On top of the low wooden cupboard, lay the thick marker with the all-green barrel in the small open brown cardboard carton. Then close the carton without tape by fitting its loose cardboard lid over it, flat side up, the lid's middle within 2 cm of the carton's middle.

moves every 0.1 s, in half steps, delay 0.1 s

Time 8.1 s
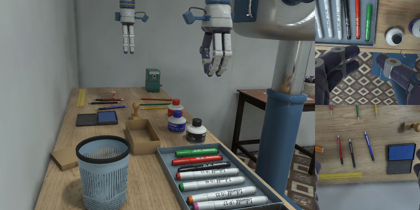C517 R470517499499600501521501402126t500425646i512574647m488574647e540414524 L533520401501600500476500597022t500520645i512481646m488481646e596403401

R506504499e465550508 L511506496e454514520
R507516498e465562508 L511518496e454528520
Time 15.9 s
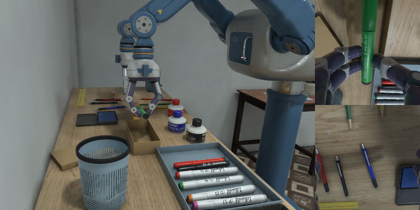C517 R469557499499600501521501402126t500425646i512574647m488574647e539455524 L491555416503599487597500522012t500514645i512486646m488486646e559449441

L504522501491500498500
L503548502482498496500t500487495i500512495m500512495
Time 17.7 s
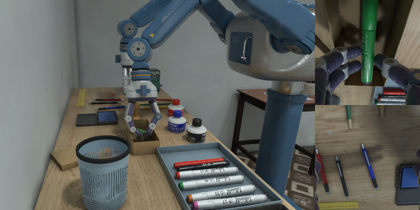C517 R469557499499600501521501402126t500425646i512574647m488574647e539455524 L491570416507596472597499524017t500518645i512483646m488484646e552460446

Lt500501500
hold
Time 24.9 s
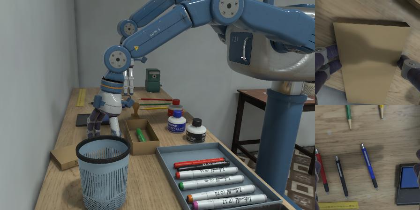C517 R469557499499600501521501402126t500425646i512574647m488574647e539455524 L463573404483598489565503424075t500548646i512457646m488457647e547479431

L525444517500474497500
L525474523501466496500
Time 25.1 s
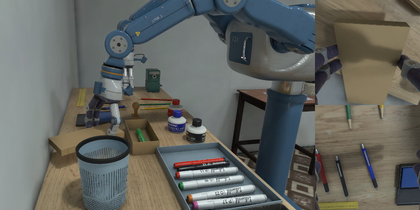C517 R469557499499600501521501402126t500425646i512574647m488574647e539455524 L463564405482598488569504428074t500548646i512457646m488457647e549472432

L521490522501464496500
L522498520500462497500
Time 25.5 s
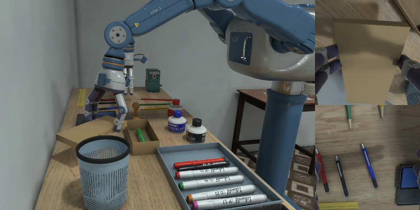C517 R469557499499600501521501402126t500425646i512574647m488574647e539455524 L465561408486598484586503449074t500548646i512457646m488457647e549469436

L523502523500464497500
L524504521500462497500
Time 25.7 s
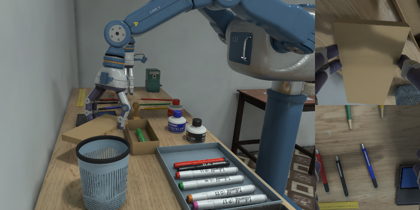C517 R470557499499600501521501402126t500425646i512574647m488574647e539455524 L466560410489598482592503461074t500548646i512457646m488457647e549469437

L522504520500464497500
L522504520501462498500
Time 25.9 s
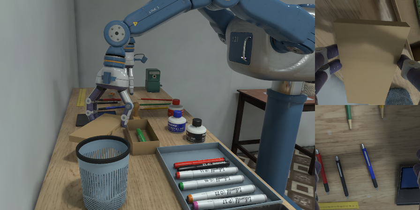C517 R469557499499600501521501402126t500425646i512574647m488574647e539455524 L467560412492598481596503474074t500548646i512457646m488457647e549468439

L522504520501464498500
L522504520500464497500
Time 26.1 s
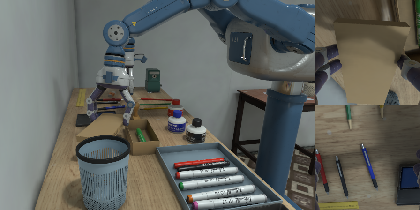C517 R469557499499600501521501402126t500425646i512574647m488574647e539455524 L468560414494598480599503487074t500548646i512457646m488457647e548469441

L522504520500464497500
L525506520501462496500
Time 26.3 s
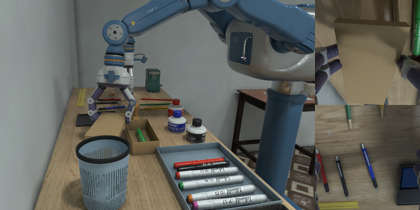C517 R469557499499600501521501402126t500425646i512574647m488574647e539455524 L468560416497598479600503500074t500548646i512457646m488457647e548469442

L528506520501464496500
L525506517500472497500
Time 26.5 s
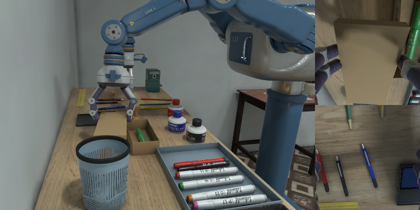C517 R469557499499600501521501402126t500425646i512574647m488574647e539455524 L469560417500598479599503514074t500548646i512457646m488457647e547470443

hold
hold
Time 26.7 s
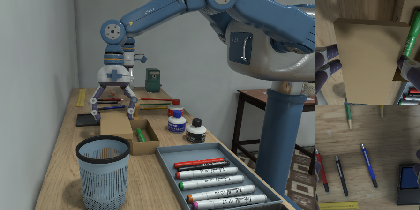C517 R469557499499600501521501402126t500425646i512574647m488574647e539455524 L469560419502598479597503523074t500548646i512457646m488457647e547471444

hold
hold
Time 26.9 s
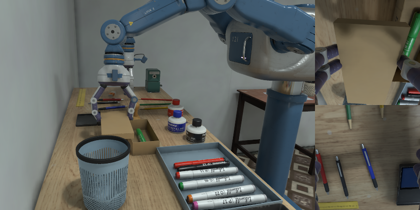C517 R469557499499600501521501402126t500425646i512574647m488574647e539455524 L469560419502598479597503523074t500548646i512457646m488457647e547471444

hold
L544496522509500489500
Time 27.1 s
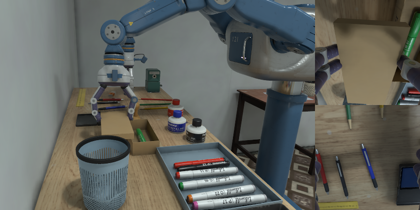C517 R469557499499600501521501402126t500425646i512574647m488574647e539455524 L469560419502598479597503523074t500548646i512457646m488457647e547471444

L569488539516498480500
L576488545519498477500
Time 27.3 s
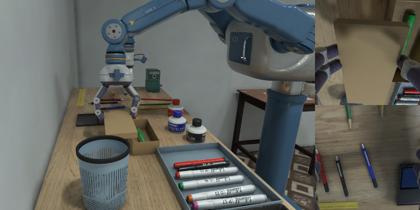C517 R469557499499600501521501402126t500425646i512574647m488574647e539455524 L473559421505598482597499523074t500548646i512457646m488457647e548469444

L576502543516500477500
L552518528511500483500
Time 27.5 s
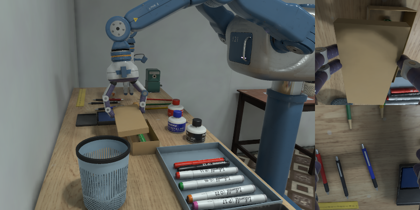C517 R470557499499600501521501402126t500425646i512574647m488574647e539455524 L480557425513598488597490523074t500548646i512457646m488457647e549466445

L527528514
L512526504
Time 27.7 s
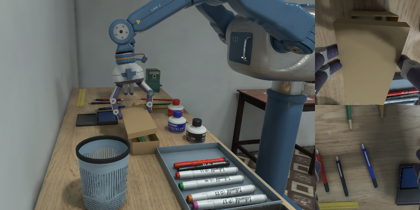C517 R470557499499600501521501402126t500425646i512574647m488574647e539455524 L484560428518598491596485523074t500548646i512457646m488457647e549464446

L506518502
L504508508
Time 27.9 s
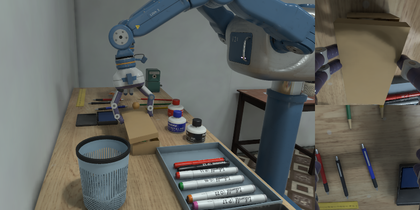C517 R469557499499600501521501402126t500425646i512574647m488574647e539455524 L484563428519598492596483523074t500548646i512457646m488457647e549466446

L504502514
L503500515
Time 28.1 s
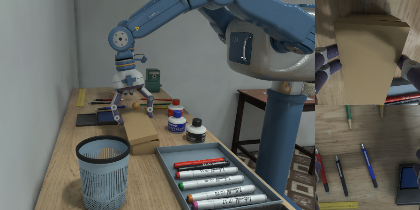C517 R469557499499600501521501402126t500425646i512574647m488574647e539455524 L484564429519598492596484523074t500548646i512457646m488457647e548467446

L504502514496502499500
L507508511491502498500
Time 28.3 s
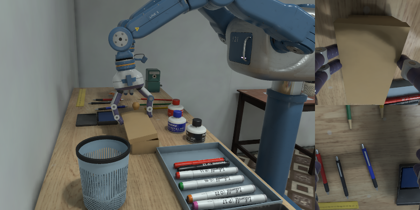C517 R469557499499600501521501402126t500425646i512574647m488574647e539455524 L484564430519598491596484523074t500548646i512457646m488457647e548467447

L510512510488502498500
L514508511490502500500
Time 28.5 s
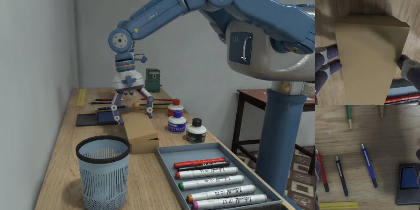C517 R469557499499600501521501402126t500425646i512574647m488574647e539455524 L484565431520597488596484523074t500548646i512457646m488457647e548468448

L517500508
L516498505498500506500
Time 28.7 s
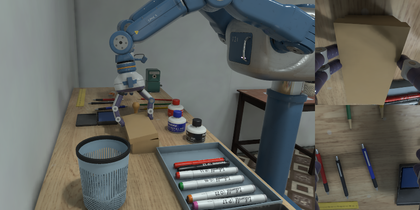C517 R469557499499600501521501402126t500425646i512574647m488574647e539455524 L485566431520597484596484523074t500548646i512457646m488457647e547468450

L516500502498500509500
L515504504496502515500
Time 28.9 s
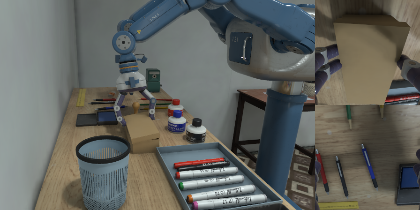C517 R469557499499600501521501402126t500425646i512574647m488574647e539455524 L486566432518597484596487523074t500548646i512457646m488457647e548466451

L512508504495502519500
L510512503495500519500
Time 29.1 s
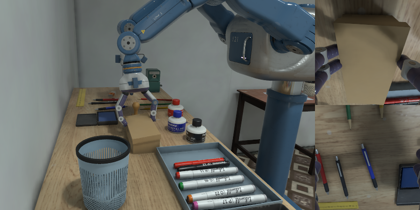C517 R469557499499600501521501402126t500425646i512574647m488574647e539455524 L487567432512598482597492523074t500548646i512457646m488457647e550463452

L509514502498500516500
hold
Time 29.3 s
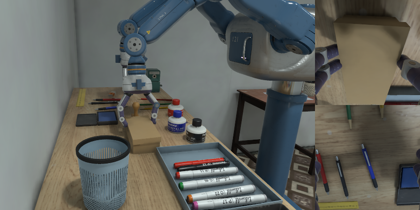C517 R469557499499600501521501402126t500425646i512574647m488574647e539455524 L487569432506598480597499523074t500548646i512457646m488457647e551460454

hold
L503498502
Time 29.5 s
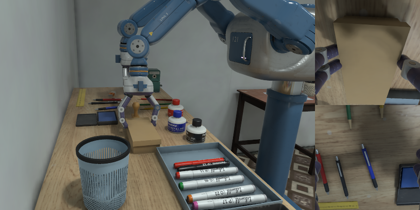C517 R469557499499600501521501402126t500425646i512574647m488574647e539455524 L487570432503598480597501523075t500548646i512457646m488457647e551459454

hold
Lt500487499i500510499m500510499
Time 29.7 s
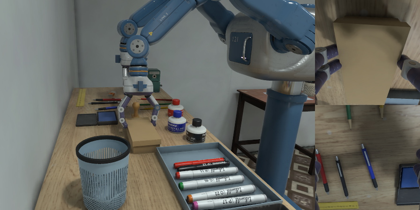C517 R469557499499600501521501402126t500425646i512574647m488574647e539455524 L487570432503598480597501523075t500548646i512457647m488456647e551459454

Lt500496500i500504500m500503500
Lt500501500i500499500m500499500
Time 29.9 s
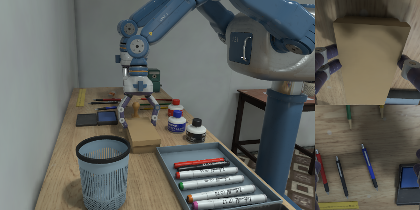C517 R469557499499600501521501402126t500425646i512574647m488574647e539455524 L487570432503598480597501523076t500549646i512456646m488456647e551459454

Lt500503500i500497500m500497500
Lt500504500i500495500m500495500
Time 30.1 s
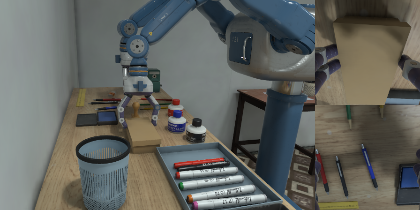C517 R469557499499600501521501402126t500425646i512574647m488574647e539455524 L487570432504598480597501523079t500551646i512455646m488455647e551460454

Lt500508500i500489500m500490500
Lt500504500i500492500m500492500
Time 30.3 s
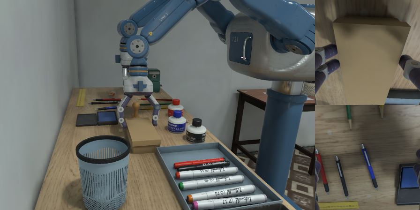C517 R469557499499600501521501402126t500425646i512574647m488574647e539455524 L487570432504598480597501523084t500553646i512452647m488452647e551460454

L505498504499500502500
Lt500499500
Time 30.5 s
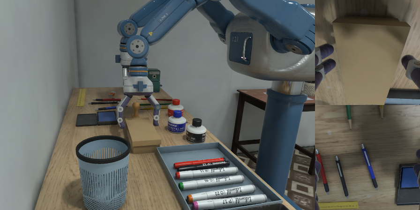C517 R469557499499600501521501402126t500425646i512574647m488574647e539455524 L487570432504598480597501523094t500556646i512446647m488446647e551460454

hold
L504492501
